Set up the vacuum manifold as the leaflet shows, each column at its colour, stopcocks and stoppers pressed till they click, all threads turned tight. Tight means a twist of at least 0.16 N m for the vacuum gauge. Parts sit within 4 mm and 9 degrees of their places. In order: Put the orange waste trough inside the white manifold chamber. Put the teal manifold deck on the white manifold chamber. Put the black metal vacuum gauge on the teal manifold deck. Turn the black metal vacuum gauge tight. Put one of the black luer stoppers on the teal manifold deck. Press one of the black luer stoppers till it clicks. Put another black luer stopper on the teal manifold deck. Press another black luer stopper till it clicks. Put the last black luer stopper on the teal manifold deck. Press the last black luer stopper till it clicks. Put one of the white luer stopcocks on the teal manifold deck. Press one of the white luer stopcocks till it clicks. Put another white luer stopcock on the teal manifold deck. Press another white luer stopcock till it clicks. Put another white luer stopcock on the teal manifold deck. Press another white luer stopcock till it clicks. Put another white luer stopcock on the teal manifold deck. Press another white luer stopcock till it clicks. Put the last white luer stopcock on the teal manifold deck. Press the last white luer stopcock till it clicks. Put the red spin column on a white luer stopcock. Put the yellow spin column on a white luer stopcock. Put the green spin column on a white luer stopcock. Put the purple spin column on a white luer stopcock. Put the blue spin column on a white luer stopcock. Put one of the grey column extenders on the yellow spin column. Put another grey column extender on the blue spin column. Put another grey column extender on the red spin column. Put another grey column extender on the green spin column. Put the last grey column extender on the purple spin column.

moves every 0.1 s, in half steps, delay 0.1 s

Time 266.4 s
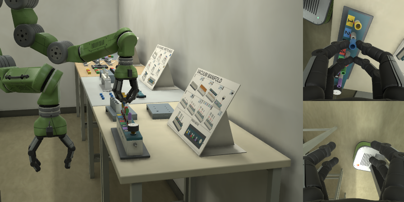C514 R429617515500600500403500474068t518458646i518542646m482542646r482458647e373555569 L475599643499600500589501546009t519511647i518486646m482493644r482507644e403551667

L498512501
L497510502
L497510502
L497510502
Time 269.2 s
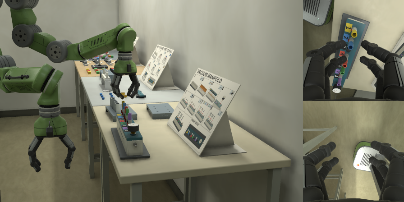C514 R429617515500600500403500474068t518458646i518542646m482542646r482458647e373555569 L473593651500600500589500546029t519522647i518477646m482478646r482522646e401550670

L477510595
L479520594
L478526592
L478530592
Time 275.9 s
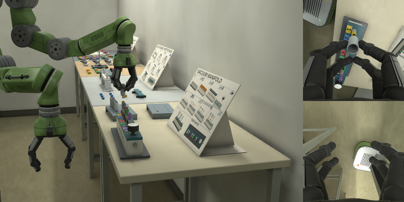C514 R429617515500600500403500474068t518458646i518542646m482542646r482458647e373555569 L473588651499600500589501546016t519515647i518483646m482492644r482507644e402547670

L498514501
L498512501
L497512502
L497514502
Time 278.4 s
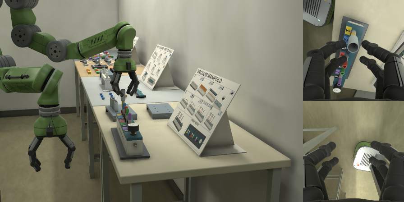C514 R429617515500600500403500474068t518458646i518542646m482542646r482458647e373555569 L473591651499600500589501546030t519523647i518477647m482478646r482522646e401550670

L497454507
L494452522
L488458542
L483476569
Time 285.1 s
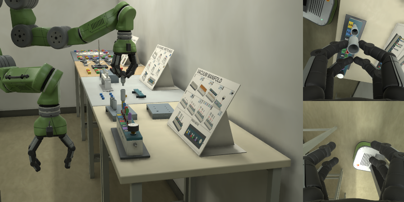C514 R429617515500600500403500474068t518458646i518542646m482542646r482458647e373555569 L474574647499600501589501546016t519515647i518483647m482493644r482508644e404536668

L501546490
L497526499
L497512502
L497506502
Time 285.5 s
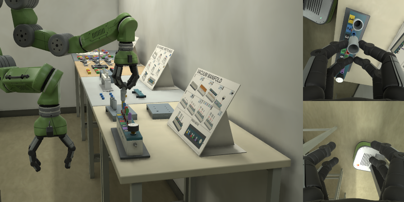C514 R429617515500600500403500474068t518458646i518542646m482542646r482458647e373555569 L475584643499600500589501546016t519515647i518483647m482493644r482508644e405543666

L497504502
hold
hold
hold
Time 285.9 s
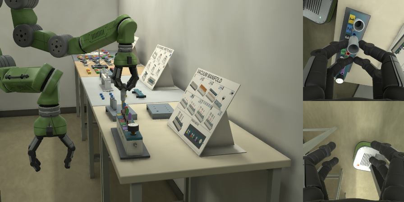C514 R429617515500600500403500474068t518458646i518542646m482542646r482458647e373555569 L474585642499600500589501546016t519515647i518483647m482493644r482508644e404544666

hold
L498498504
hold
L498498504
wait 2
L498510504
L498520504
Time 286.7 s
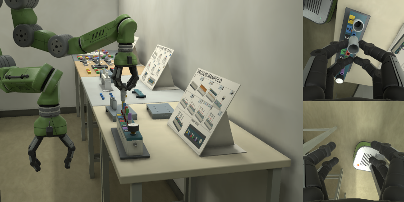C514 R429617515500600500403500474068t518458646i518542646m482542646r482458647e373555569 L474585643499600500589501546016t519515647i518483647m482493644r482508644e404544666

L498522504
L497518502
L497514502
L498512501
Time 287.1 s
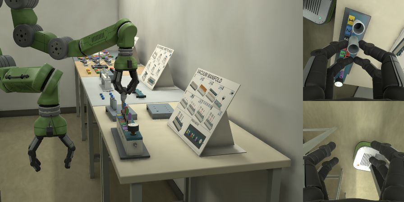C514 R429617515500600500403500474068t518458646i518542646m482542646r482458647e373555569 L474589643499600500589501546016t519515647i518483647m482493644r482508644e404547666

L498514501
L498514504
hold
hold
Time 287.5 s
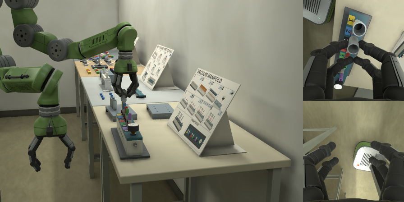C514 R429617515500600500403500474068t518458646i518542646m482542646r482458647e373555569 L474592643499600500589501546016t519515647i518483647m482493644r482508644e403548667

L498498501
hold
hold
Lt500494498i500508497
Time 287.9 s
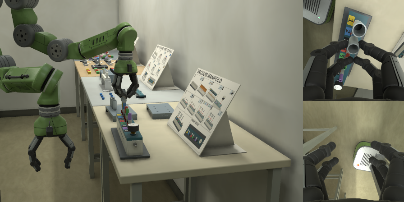C514 R429617515500600500403500474068t518458646i518542646m482542646r482458647e373555569 L474593643499600500589501546016t519516647i518483647m482493644r482508644e403549667

Lt500498499i500503499
Lt500501500i500499500m500499500r500501500
Lt500502500i500499500m500498500r500502500
Lt500502500i500498500m500497500r500503500
Lt500502500i500498500m500497500r500503500
Lt500505500i500495500m500492501r500508501
Li500496500m500490502r500509502
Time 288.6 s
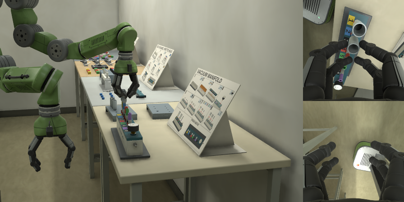C514 R429617515500600500403500474068t518458646i518542646m482542646r482458647e373555569 L474593643499600500589501546021t519518647i518481647m482491644r482510644e403549667

Lm500490502r500509502
Lm500493502r500507502
Lm500495501
L497488502
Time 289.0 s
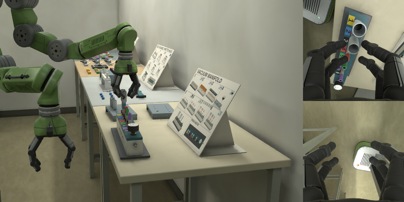C514 R429617515500600500403500474068t518458646i518542646m482542646r482458647e373555569 L474593643499600500589501546029t519523647i518477647m482480646r482520646e403549667

L497476502
L498464501r500501500
L499456505
L493452523
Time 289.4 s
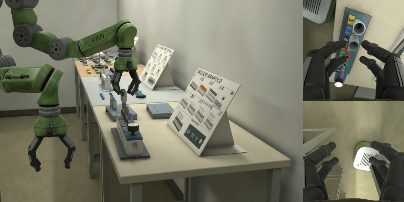C514 R429617515500600500403500474068t518458646i518542646m482542646r482458647e373555569 L474588643500600500589500546029t519523647i518477647m482478646r482522646e404546666

L487456548
L481472577
L475490599
L473510607
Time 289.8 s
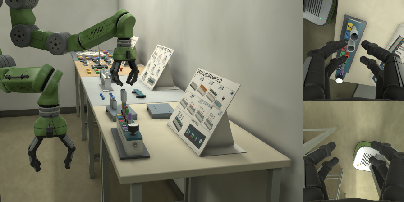C514 R429617515500600500403500474068t518458646i518542646m482542646r482458647e373555569 L472580652500600500589500546029t519523647i518477647m482478646r482522646e401542671

L474526604
L476538600
L475546599
L475546599
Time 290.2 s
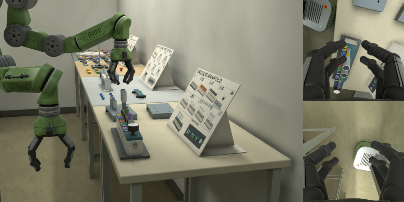C514 R429616516500600500403500474068t518458646i518542646m482542646r482458647e373555569 L467585674500600499589501546029t519523647i518477647m482478646r482522646e394546679

L475544599
L475546599
L475546599
L476544596
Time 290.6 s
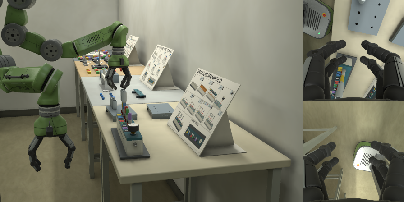C514 R429617515500600500403500474068t518458646i518542646m482542646r482458647e373555568 L462595695499600499589501546029t519523647i518477647m482478646r482522646e388551685

L478546588
L483548566
L488546542
L493536520
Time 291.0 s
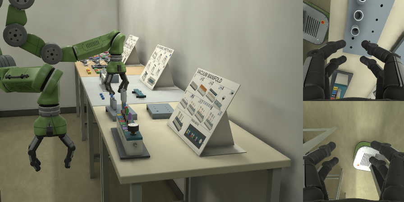C514 R429616516500600500403500474068t518458646i518542646m482542646r482458647e373555569 L457605714499600499589501546029t519523647i518477647m482478646r482522646e386556690

L496522505
L497508499
hold
hold
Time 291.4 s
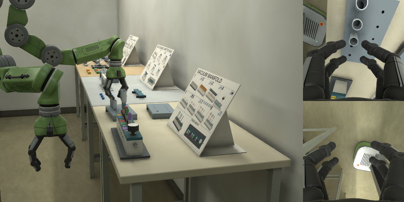C514 R429616516500600500403500474068t518458646i518542646m482542646r482458647e373555569 L456611716499600500589501546029t519523647i518477647m482478646r482522646e385558690

hold
L500500500
hold
L499500498
hold
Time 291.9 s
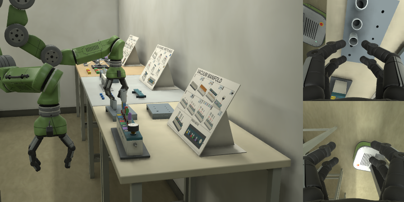C514 R429616516500600500403500474068t518458646i518542646m482542646r482458647e373555569 L457611716499600500589501546029t519523647i518477647m482478646r482522646e385558690

hold
hold
L497514499
L497528499
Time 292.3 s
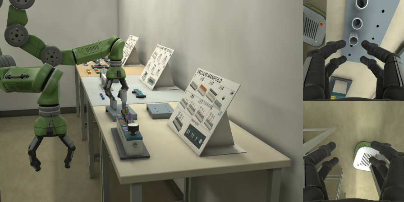C514 R429616516500600500403500474068t518458646i518542646m482542646r482458647e373555569 L457611716499600500589500546029t519523647i518477647m482478646r482522646e385558690

L498534501
L498532501
L498526501
L497518499
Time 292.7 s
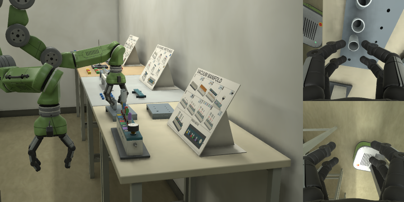C514 R429616516500600500403500474068t518458646i518542646m482542646r482458647e373555569 L457619716499600500589501546029t519523647i518477647m482478646r482522646e385560690

L497508499
L497502499
hold
Le497478499
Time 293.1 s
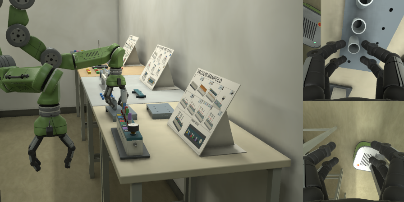C514 R429616516500600500403500474068t518458646i518542646m482542646r482458647e373555569 L457620716499600500589501546029t519523647i518477647m482478646r482522646e384561690

Le497476499
hold
hold
Lt500496499i500504499m500502500r500498500
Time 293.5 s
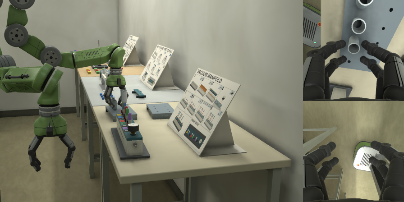C514 R429616516500600500403500474068t518458646i518542646m482542646r482458647e373555569 L457620716499600500589501546029t519523647i518477647m482478646r482522646e384559690

Lt500494499i500506499m500504500r500495500
Lt500495500i500506500
Lt500496500i500504500m500504500r500495500
Lt500496500i500504500m500504500r500495500
Lt499500500i500501500m500504500
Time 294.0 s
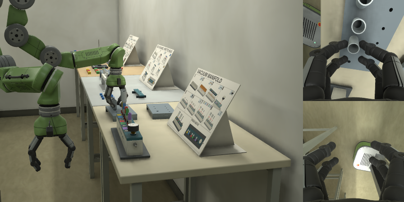C514 R429616516500600500403500474068t518458646i518542646m482542646r482458647e373555569 L457620716499600500589501546019t519517647i518482647m482481646r482518646e384559690

Lt500501500m500504500r500497500
Lt500497499i500506498m500503499r500497499
Lt500492497i500510496m500507497r500493497
hold
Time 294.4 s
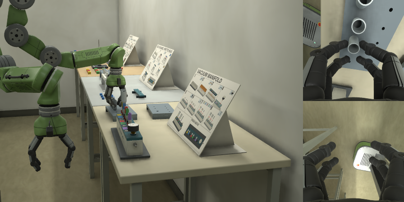C514 R429616516500600500403500474068t518458646i518542646m482542646r482458647e373555569 L457620716499600500589501546019t518518647i518483647m482486646r482514646e384559690

L498498501i500510497m500505498r500494498
L498492501t500493498
L498484501
L498476501
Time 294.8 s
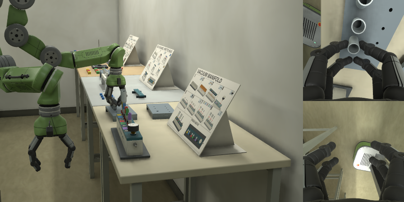C514 R429616516500600500403500474068t518458646i518542646m482542646r482458647e373555569 L457620716499600500589501546016t518516646i518484646m482491644r482507644e384559690

L496468498
L494456482
L493446465
L491444438
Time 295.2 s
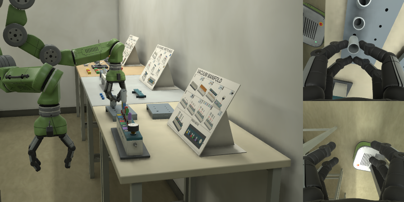C514 R429616516500600500403500474068t518458646i518542646m482542646r482458647e373555569 L456613714500600500589500546016t518516647i518484647m482491643r482507644e384557689

L489448416
L490450406
L495450403
L500450402
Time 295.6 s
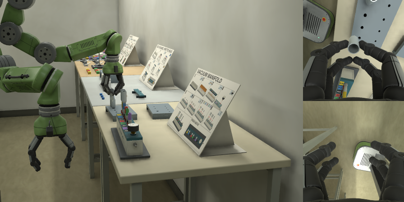C514 R429616516500600500403500474068t518458646i518542646m482542646r482458647e373555569 L455602698500600500589500546016t518516647i518484647m482491643r482507644e380554685

L505448404
L509448406
L514448406
L518448405
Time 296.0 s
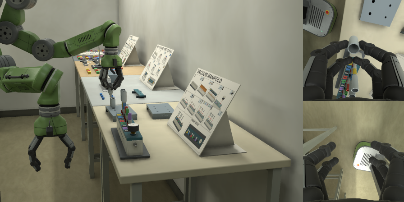C514 R429617516500600500403500474068t518458646i518542646m482542646r482458647e373555568 L456591677500600501589500546016t518516647i518484647m482491643r482507644e382549680

L523450405
L528456406
L535464407
L540470406
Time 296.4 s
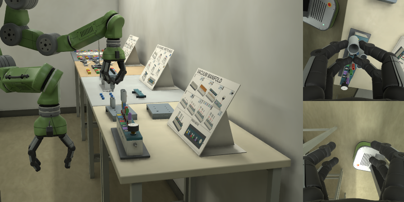C514 R429617515500600500403500474068t518458646i518542646m482542646r482458647e373555569 L462580656499600501589500546016t518516647i518484647m482491643r482507644e391542673

L545476408
L548496413
L548518420
L537534441
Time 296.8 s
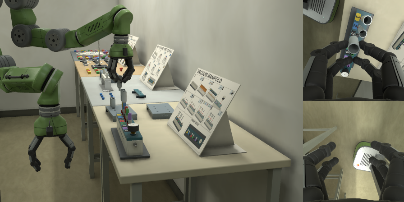C514 R429617515500600500403500474068t518458646i518542646m482542646r482458647e373555569 L472576636499600501589501546016t518516647i518484647m482491643r482507644e404538663

L525538464
L511530487
L503518501
L499510505
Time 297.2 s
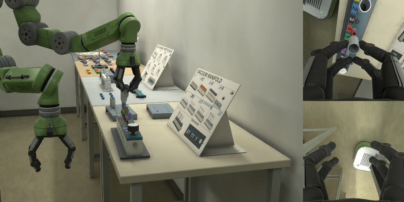C514 R429617515500600500403500474068t518458646i518542646m482542646r482458647e372555569 L478583626499600501589501546016t518516647i518484647m482491643r482507644e411540657

L498506504
hold
Le490468503
hold
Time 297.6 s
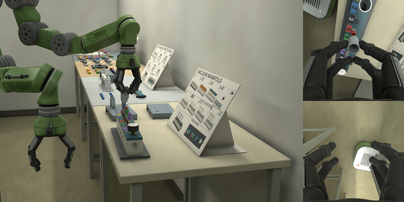C514 R429617515500600500403500474068t518458646i518542646m482542646r482458647e373555569 L478585626499600500589501546016t518516647i518484647m482491643r482507644e410541658

hold
hold
hold
L496498505
L496498505
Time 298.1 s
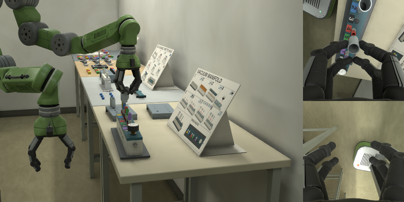C514 R429617515500600500403500474068t518458646i518542646m482542646r482458647e373555569 L478585626500600500589501546016t518516647i518484647m482491643r482507644e410542658

Le490466503
L498498504
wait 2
L498508504
L498518504
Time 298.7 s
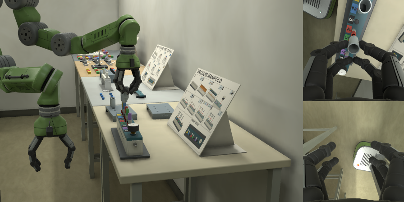C514 R429617515500600500403500474068t518458646i518542646m482542646r482458647e373555569 L478585627499600500589501546016t518516647i518484647m482491643r482507644e410542658

L497522502
L497518502
L497514502
L497510502
